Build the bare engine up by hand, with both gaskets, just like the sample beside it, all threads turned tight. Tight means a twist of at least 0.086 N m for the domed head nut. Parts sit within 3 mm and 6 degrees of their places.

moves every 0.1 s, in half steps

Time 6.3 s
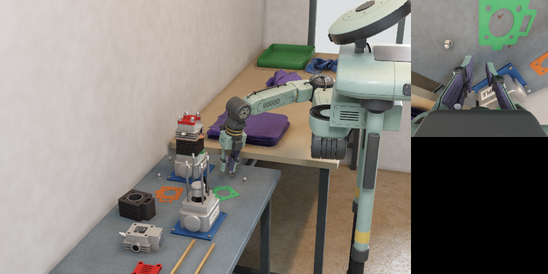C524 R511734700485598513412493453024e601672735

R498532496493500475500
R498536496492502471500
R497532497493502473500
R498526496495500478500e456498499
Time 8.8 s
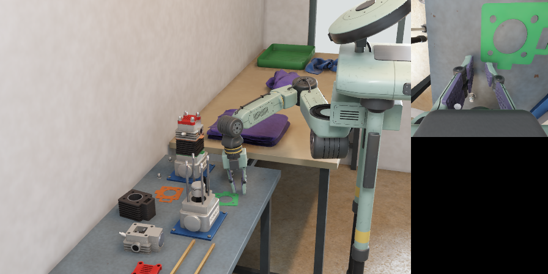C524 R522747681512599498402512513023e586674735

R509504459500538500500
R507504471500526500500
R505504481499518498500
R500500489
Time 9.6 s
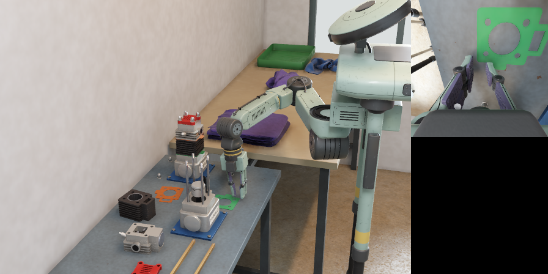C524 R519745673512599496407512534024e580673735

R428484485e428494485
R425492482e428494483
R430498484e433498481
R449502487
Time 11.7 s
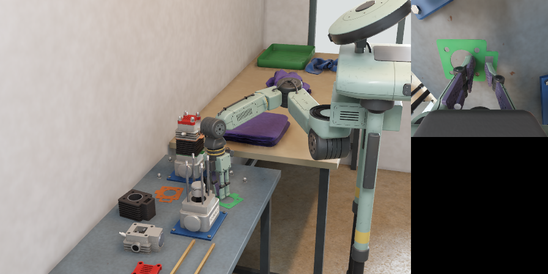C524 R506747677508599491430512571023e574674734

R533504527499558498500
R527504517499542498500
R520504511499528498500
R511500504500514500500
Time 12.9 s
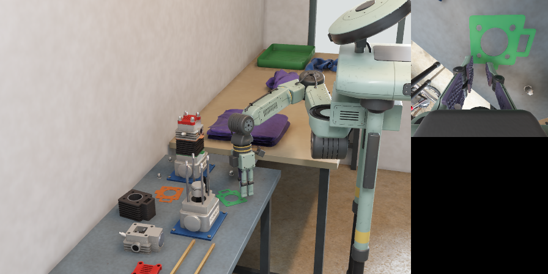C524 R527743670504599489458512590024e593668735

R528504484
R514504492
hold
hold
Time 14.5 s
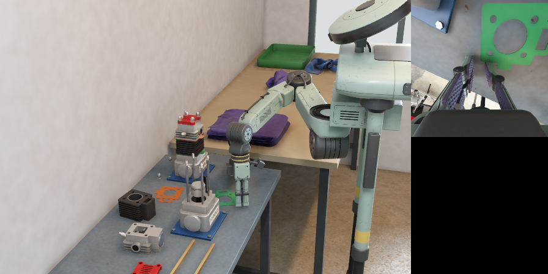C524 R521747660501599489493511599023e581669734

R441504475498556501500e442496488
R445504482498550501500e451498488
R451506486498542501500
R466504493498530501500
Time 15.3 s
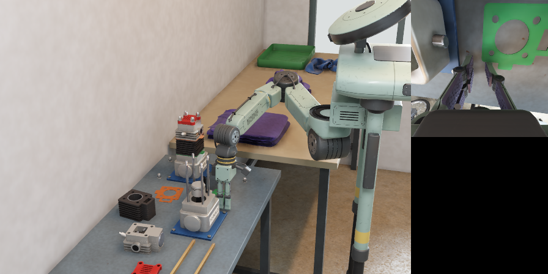C524 R508747657497599489529512595024e568668731

R503486527503462501500
R505484541504440500500e527498508
R505484552504422500500e529502507
R504486566504410500500e534510509
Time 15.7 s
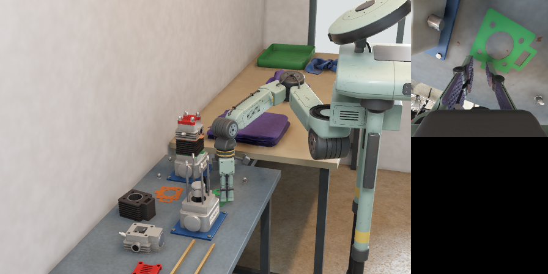C524 R509743667501600491483509598024e574668733

R505490572502400499500e532518508
R504496575501396497500e530518509
R504500570498400496500e523520508
R504504561498412496500e518516506
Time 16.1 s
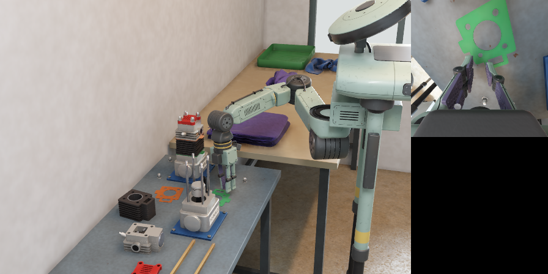C524 R510742682508599493423511563024e580672735

R503504553499424498500e512514503
R502506536499446498500e505512502
R501504522499466498500e503504501
R500502511500484500500
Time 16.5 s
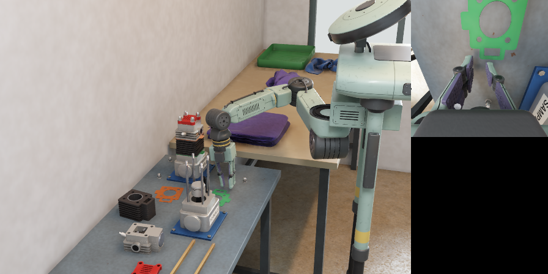C524 R511743689511599496406512533024e582674735

hold
hold
hold
R500510500500502500500
R501518502500504500500
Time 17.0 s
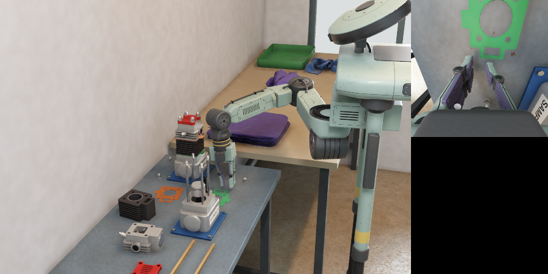C524 R511744689511599496406512532024e583675735

R499520503500504500500
R500518500
R498510494500502500500
R497506488
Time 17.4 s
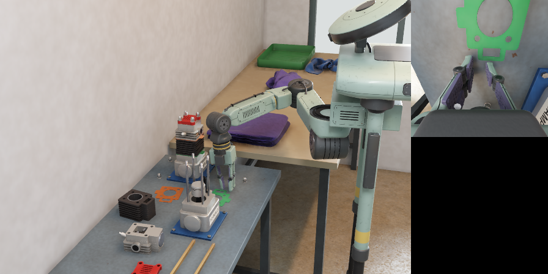C524 R511747689511599496407512534023e583676735

R492506475499500498500
R490506465499498498500
R485506461
R487506464
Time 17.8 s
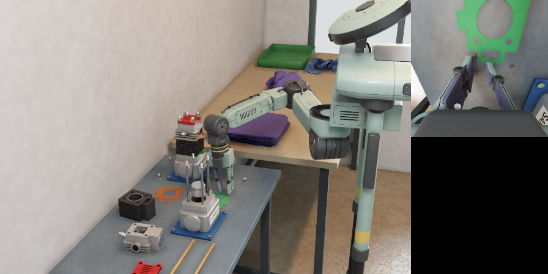C524 R508747683511599496407512534023e577677735

R489506470e472500495
R492506477e478494494
R496504486e488496497
R498504490e493504499
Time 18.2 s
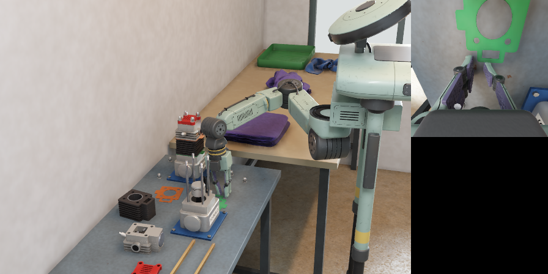C524 R507747679511599496407512534023e572676734

R498500496
R497496499498498501500
R495490498500498504500
R489486500501500508528
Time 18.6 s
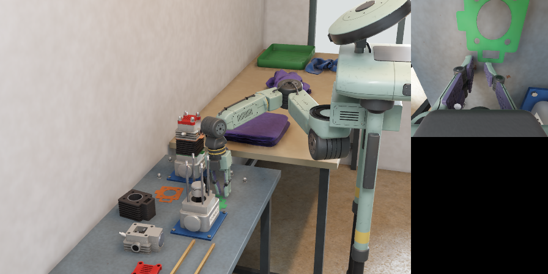C524 R506746678510599496406511533023e573676734

R484486503505500511500
R479492502506500513500
R481502502503500512500
R486508502502500510500
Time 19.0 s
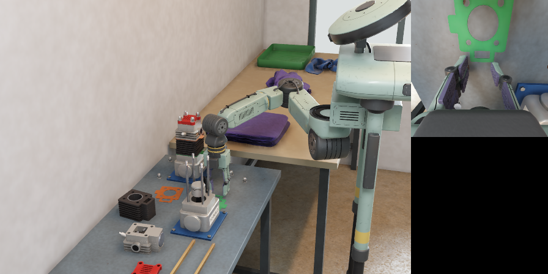C524 R502744679502600499406502534047e573675734

hold
R497502499
hold
hold
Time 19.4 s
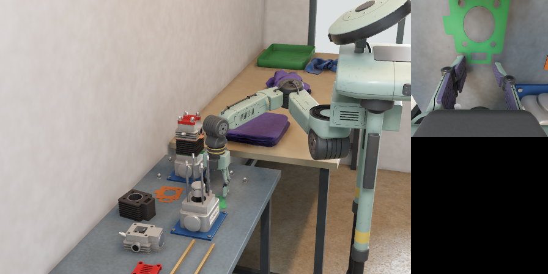C524 R501745679500600500406500534052e573676734

R500508500
R500514500501500502500
R500514500
R500510500
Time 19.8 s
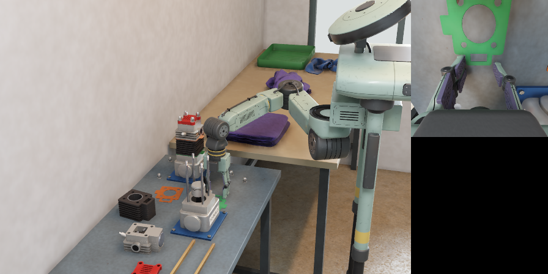C524 R501747679499600500406499534052e573677734

R498508496
R497508493
R495508489
R494508487
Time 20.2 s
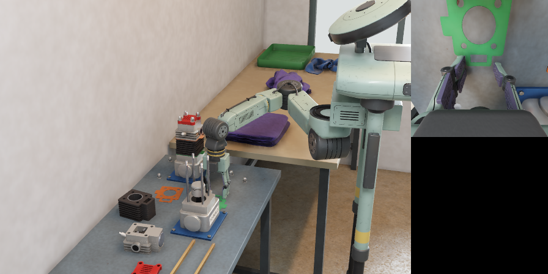C524 R501747678500600500406500533052e572677734

hold
hold
R498502490499502503500
R498498490e497492497
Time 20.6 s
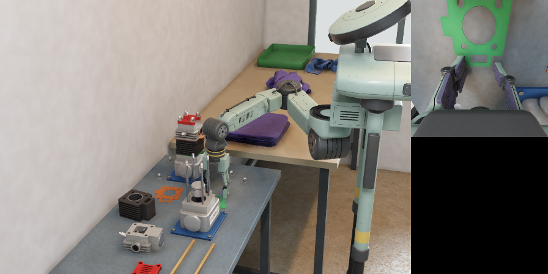C524 R501747678500600501406500533052e571677734

R495490489
R495484489
R494480487496502502500
R494480487496502500486
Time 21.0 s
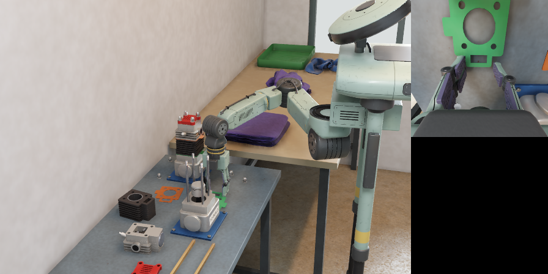C524 R501744678500600502406500533052e571674733

R494486487
hold
hold
hold
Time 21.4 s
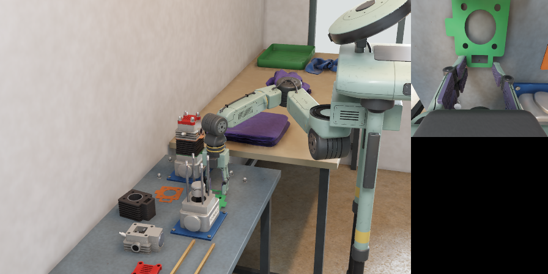C524 R501743678501600501406501533047e571674733

hold
R494502492
R497502499
R501500506
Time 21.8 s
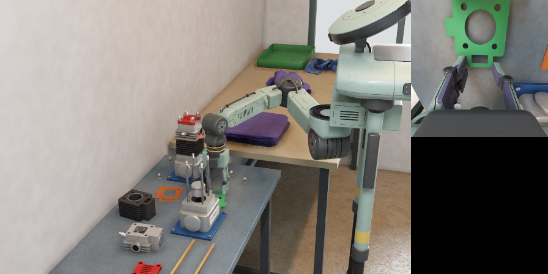C524 R501743678501600500406500533047e571674733

R500490511
R503482512
R503486507
hold
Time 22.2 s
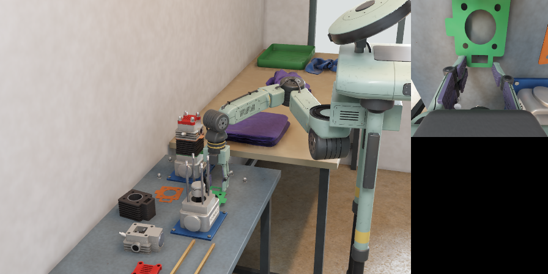C524 R502740680500600500406500534047e574674734

hold
hold
R502496504
R501492508
R503480512
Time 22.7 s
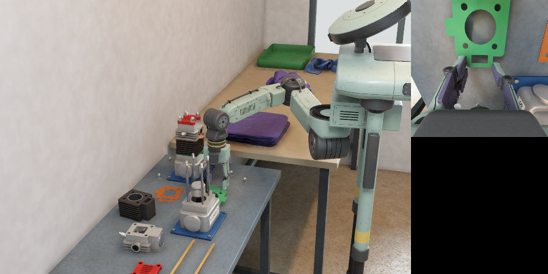C524 R502739681500600500406500534047e575673734

R504468514e515480500
R504448514498500501500e519472498
R502428510496500500500e519472498
R500412504494500501500e515468496
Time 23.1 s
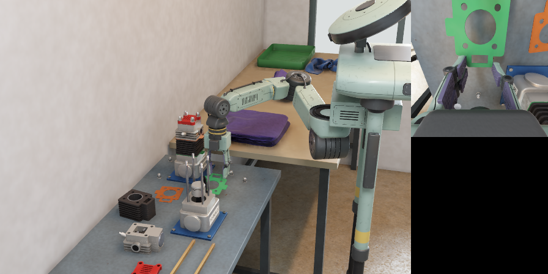C524 R503727683499600498406500534047e579668734

R497400497494500501500e510462493
R497394488494500502500e502460490
R495390483493500503500e497460488
R492392475492498501500e490460487
